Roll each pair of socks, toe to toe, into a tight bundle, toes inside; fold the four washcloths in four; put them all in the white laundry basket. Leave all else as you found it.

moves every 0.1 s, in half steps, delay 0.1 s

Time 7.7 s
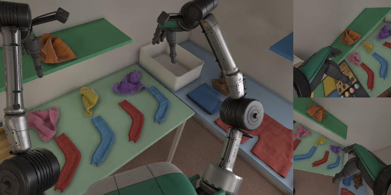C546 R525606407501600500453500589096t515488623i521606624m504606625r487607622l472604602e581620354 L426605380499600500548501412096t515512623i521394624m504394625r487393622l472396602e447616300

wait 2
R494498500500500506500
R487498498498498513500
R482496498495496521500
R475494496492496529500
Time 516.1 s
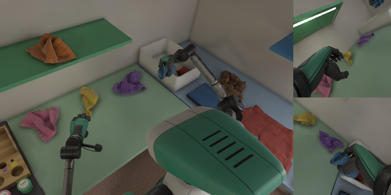C546 R543695486500600499435501576018t515530625i521563625m504564625r487558622l472560609e616685419 L446722407500582557500557418049t515485624i521421625m504420625r487420622l472418609e453720279

B505492500
B506492499
B506492499
B506492500
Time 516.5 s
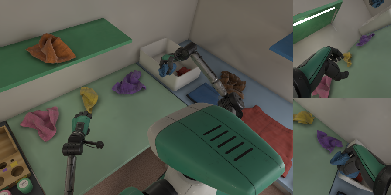C546 R545695490500600499435501576018t515530625i521563625m504564625r487558622l472560609e617685422 L448722411500582557500557418049t515485624i521421625m504420625r487420622l472418609e454720283

B505491501
B505492500
B505492500
B505493500
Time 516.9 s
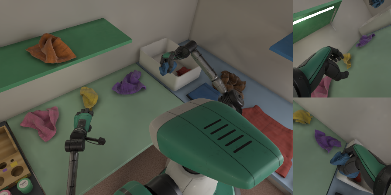C546 R546695494500600499435501576018t515530625i521563625m504564625r487558622l472560609e618685426 L449722415500582557500557418049t515485624i521421625m504420625r487420622l472418609e456720287

B504494500
B503495500
B503496500
hold
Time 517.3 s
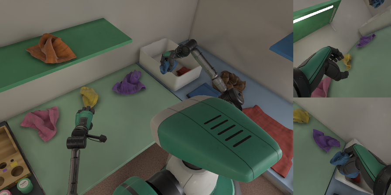C546 R547695497500600499435501576018t515530625i521563625m504564625r487558622l472560609e619685429 L450722418500582557500557418049t515485624i521421625m504420625r487420622l472418609e456720290

hold
B500499500
B501498500
B502497500
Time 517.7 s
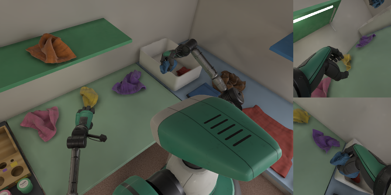C546 R547695497500600499435501576018t515530625i521563625m504564625r487558622l472560609e619685430 L450722418500582557500557418049t515485624i521421625m504420625r487420622l472418609e457720291

B503496500
B504494500
B505493500
B505493500
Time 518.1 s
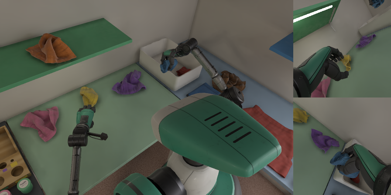C546 R547695500500600499435501576018t515530625i521563625m504564625r487558622l472560609e620685432 L450722421500582557500557418049t515485624i521421625m504420625r487420622l472418609e457720293

B505493500
B505492500
B506491500
B506491500
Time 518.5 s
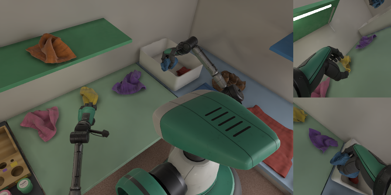C546 R548695504500600499435501576018t515530625i521563625m504564625r487558622l472560609e621685436 L451722425500582557500557418049t515485624i521421625m504420625r487420622l472418609e458720297

B506492500
B505492500
B505493500
B504493500
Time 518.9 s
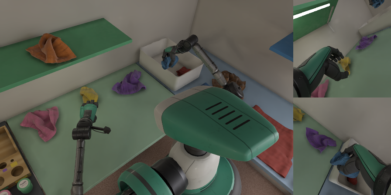C546 R550695508500600499435501576018t515530625i521563625m504564625r487558622l472560609e622685440 L453722429500582557500557418049t515485624i521421625m504420625r487420622l472418609e459720301

B503495499
B503496500
B502497500
hold
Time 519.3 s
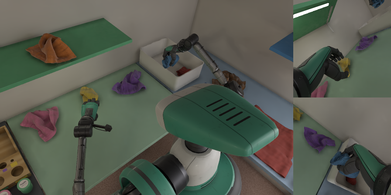C546 R551695510500600499435501576018t515530625i521563625m504564625r487558622l472560609e623685443 L454722431500582557500557418049t515485624i521421625m504420625r487420622l472418609e460720304

hold
B501499500
B502497500
B503496500
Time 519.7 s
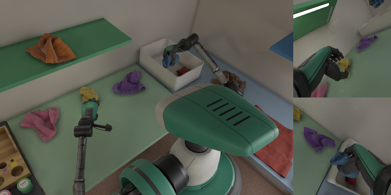C546 R551695511500600499435501576018t515530625i521563625m504564625r487558622l472560609e623685444 L454722432500582557500557418049t515485624i521421625m504420625r487420622l472418609e460720304

B504495500
B504494500
B504493500
B505492500
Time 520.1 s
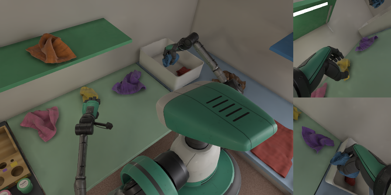C546 R551695514500600499435501576018t515530625i521563625m504564625r487558622l472560609e624685446 L454722435500582557500557418049t515485624i521421625m504420625r487420622l472418609e461720307

B506492500
B506492500
B506491500
B506491500
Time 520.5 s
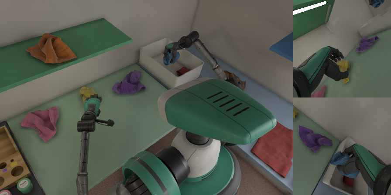C546 R553695518500600499435501576018t515530625i521563625m504564625r487558622l472560609e625685450 L455722439500582557500557418049t515485624i521421625m504420625r487420622l472418609e462720311

B505492500
B505493500
B504493500
B504494500
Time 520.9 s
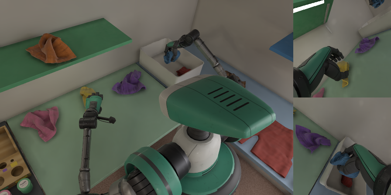C546 R554695522500600499435501576018t515530625i521563625m504564625r487558622l472560609e626685454 L457722443500582557500557418049t515485624i521421625m504420625r487420622l472418609e463720315

B503496500
B502497500
B501498500
hold
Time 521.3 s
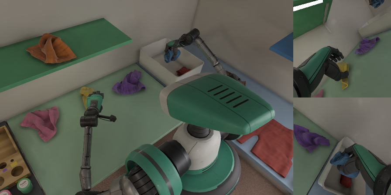C546 R554695524500600499435501576018t515530625i521563625m504564625r487558622l472560609e627685456 L457722445500582557500557418049t515485624i521421625m504420625r487420622l472418609e464720317

B501499500
B502498500
B502496500
B503495499
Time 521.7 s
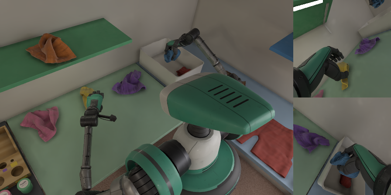C546 R554695524500600499435501576018t515530625i521563625m504564625r487558622l472560609e627685457 L457722446500582557500557418049t515485624i521421625m504420625r487420622l472418609e464720318

B504494500
B505494500
B505493500
B505492500
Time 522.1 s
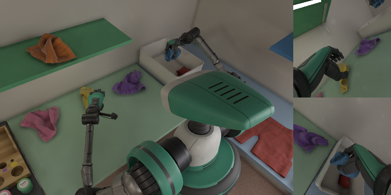C546 R556695528500600499435501576018t515530625i521563625m504564625r487558622l472560609e628685460 L458722449500582557500557418049t515485624i521421625m504420625r487420622l472418609e465720321

B505491500
B506491500
B506492500
B506492500
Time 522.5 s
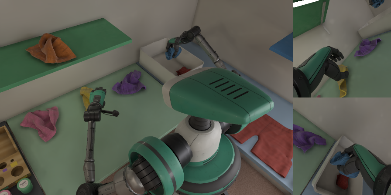C546 R557695532500600499435501576018t515530625i521563625m504564625r487558622l472560609e629685464 L460722453500582557500557418049t515485624i521421625m504420625r487420622l472418609e466720325

B505492500
B505493500
B504494500
B503495500
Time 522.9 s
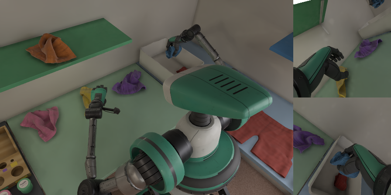C546 R558695536500600499435501576018t515530625i521563625m504564625r487558622l472560609e630685468 L461722457500582557500557418049t515485624i521421625m504420625r487420622l472418609e467720329

B502496500
B502497500
hold
B501499500
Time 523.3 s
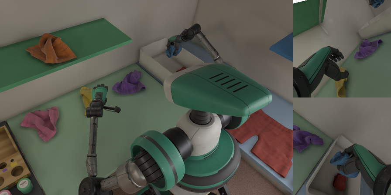C546 R558695537500600499435501576018t515530625i521563625m504564625r487558622l472560609e631685470 L461722458500582557500557418049t515485624i521421625m504420625r487420622l472418609e468720331

B502498500
B503495500
B504493500
B505492500
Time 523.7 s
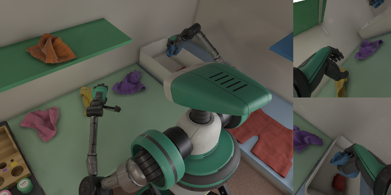C546 R559695539500600499435501576018t515530625i521563625m504564625r487558622l472560609e631685471 L462722460500582557500557418049t515485624i521421625m504420625r487420622l472418609e468720332

B505493500
B504495500
B502497500
hold
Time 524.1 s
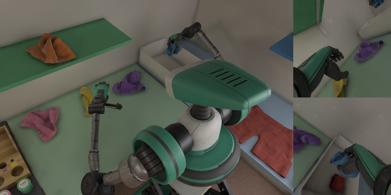C546 R560696542500600499435501576018t515530625i521563625m504564625r487558622l472560609e632685475 L463722464500582557500557418049t515485624i521421625m504420625r487420622l472418609e469720336

hold
hold
hold
hold
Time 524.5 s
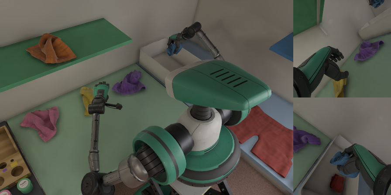C546 R560695542500600499435501576018t515530625i521563625m504564625r487558622l472560609e632685475 L463722463500582557500557418049t515485624i521421625m504420625r487420622l472418609e469720336

R503526494
R508550488499500499500
R510562485
R512560486499502499500
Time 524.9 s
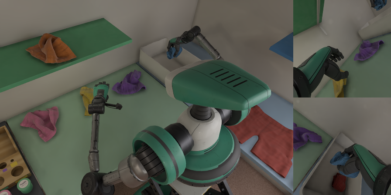C546 R561702541501600499435502576018t515530625i521563625m504564625r487558622l472560609e635686473 L463722463500582557500557418049t515485624i521421625m504420625r487420622l472418609e469720336

R509562486
R509562486499500499500
R510562488497500497500
R509560489
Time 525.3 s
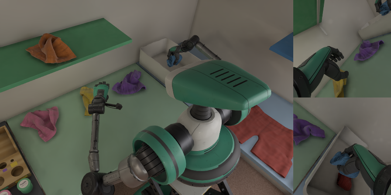C546 R563716538502600498435503576018t515530625i521563625m504564625r487558622l472560609e641688469 L463722463500582557500557418049t515485624i521421625m504420625r487420622l472418609e469720336

R509560489496500498500
R509560489
R509560489499500499500
R507558490499500499500
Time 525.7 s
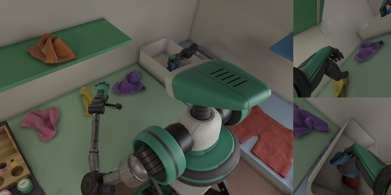C546 R565729535503600495435506576018t515530625i521563625m504564625r487558622l472560609e644689467 L463722463500582557500557418049t515485624i521421625m504420625r487420622l472418609e469720336

R507554493499500499500
R506552495
R503550494
R502546496
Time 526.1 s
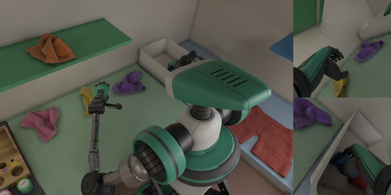C546 R566741534504600495435507576018t515530625i521563625m504564625r487558622l472560609e646691465 L463722463500582557500557418049t515485624i521421625m504420625r487420622l472418609e469720336

R501528499
hold
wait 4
R500502500
R500506500
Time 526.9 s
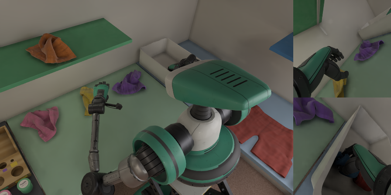C546 R567746534504600495435507576018t515530625i521563625m504564625r487558622l472560609e646693464 L463722463500582557500557418049t515485624i521421625m504420625r487420622l472418609e469720336

R499508499
R501506499
R501506499
R500508500
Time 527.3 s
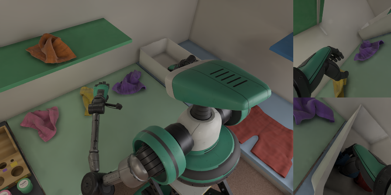C546 R567747534504600495435507576018t515530625i521563625m504564625r487558622l472560609e645694464 L463722463500582557500557418049t515485624i521421625m504420625r487420622l472418609e469720336

R500508500
R500506500
R500500500
hold
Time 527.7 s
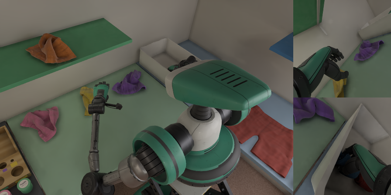C546 R567748534504600495435507576018t515530625i521562625m504564625r487558622l472560609e645694463 L463722463500582557500557418049t515485624i521421625m504420625r487420622l472418609e469720336

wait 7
R500500497t500500499i500501500m500501500r500502500l500502500
Rt500497499i500504500m500503500r500507500l500507500
Rt500496500i500505501m500504500r500509499l500509500
Rt500496500i500505500r500508500l500508500
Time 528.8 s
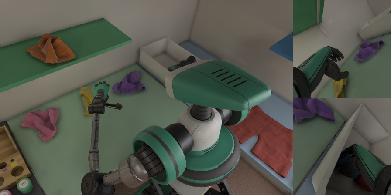C546 R567748533504600495435507576021t515529624i521564625m504566625r487562622l472564609e645694463 L463722463500582557500557418049t515485624i521421625m504420625r487420622l472418609e469720336

Ri500504500
Rt500498500i500505500m500501500r500503500l500503500
Rt500498500i500505501m500502500r500503500l500503500
Rt500497500i500506501m500503500r500503500l500503500
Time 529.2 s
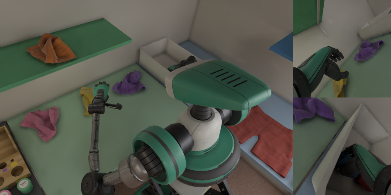C546 R567748533504600495435507576028t515525624i521568625m504568625r487569622l472571609e645694463 L463722463500582557500557418049t515485624i521421625m504420625r487420622l472418609e469720336

Rt500497500i500506501m500503500r500503500l501503500
R500500500i500506500
Rl500501500
Rt500497500i500505500m500502500r500502500l500502500
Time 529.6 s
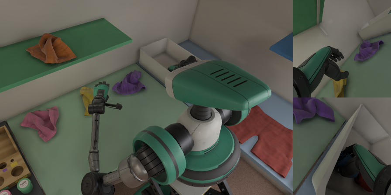C546 R567748533504600495435507576035t515522624i521573625m504572625r487572622l473574609e646694463 L463722463500582557500557418049t515485624i521421625m504420625r487420622l472418609e469720336

hold
Rt500496500i501505501m500503500r500503500l500503500
R500500500l500503500
Rt500497500i501505500m500503500r500503500l500503500
Rr500503500l500503500
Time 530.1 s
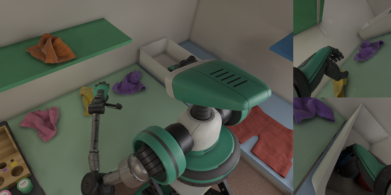C546 R567748533504600495435506576043t515519624i521577626m504575625r487575622l472577609e646694463 L463722463500582557500557418049t515485624i521421625m504420625r487420622l472418609e469720336

R500500500t500497500i500505500m500502500r500503500l500503500
Rt500497500i500505500m500502500r500503500l500503500
hold
Ri499502500
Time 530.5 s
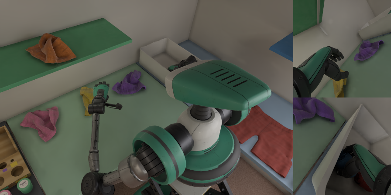C546 R567748533504600495435507576049t515516624i522581625m504578625r487579622l472581609e646694463 L463722463500582557500557418049t515485624i521421625m504420625r487420622l472418609e469720336

Rt500497500i499503500m500503500r500503500l500503500
Rt500497500r500503500
hold
hold
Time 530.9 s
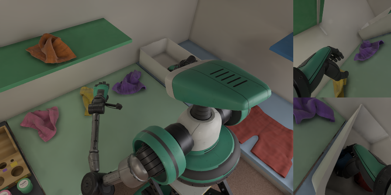C546 R567748533504600495435507576056t515512624i521584625m504582625r487582622l472585609e645694463 L463722463500582557500557418049t515485624i521421625m504420625r487420622l472418609e469720336

Rt500497500i500503500m500503500r500503500l500502500
Rt500497500r500503500
Ri500503500l500502500
hold
Rt500497500i501503500m500503500r500503500l500503500
Rt500496500i501504500m500504500l501500500
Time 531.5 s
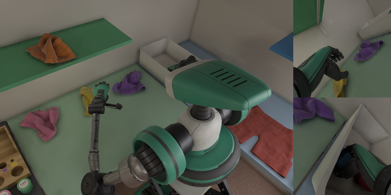C546 R567748533504600495435507576061t515509624i521587625m504585625r487585622l472587609e646694463 L463722463500582557500557418049t515485624i521421625m504420625r487420622l472418609e469720336

Rr500503500l501501500
Rm501502500l500501500
Rt500497500i500504500m501503500r500503500l500504499
Ri500505499m501504500r500503500l500503499
Rm500504500
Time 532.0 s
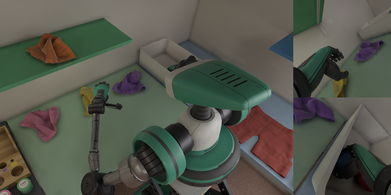C546 R567748533504600495435507576070t515504624i521591625m504589625r487590622l473591609e646694463 L463722463500582557500557418049t515485624i521421625m504420625r487420622l472418609e469720336

Rm500503500
Rt500497500i500502500m500505500r500503500l500503499
R500500500i500500501m500505500
Rm500505500
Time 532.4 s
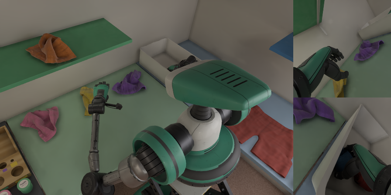C546 R567748533504600495435507576077t514502624i521595625m504593625r487592622l473593608e646694463 L463722463500582557500557418049t515485624i521421625m504420625r487420622l472418609e469720336

hold
Rt501497500i500501500m499505500r500503500l500502499
Rt501496500i499502500l500503499
Ri499503500
Rt500499500m500502500
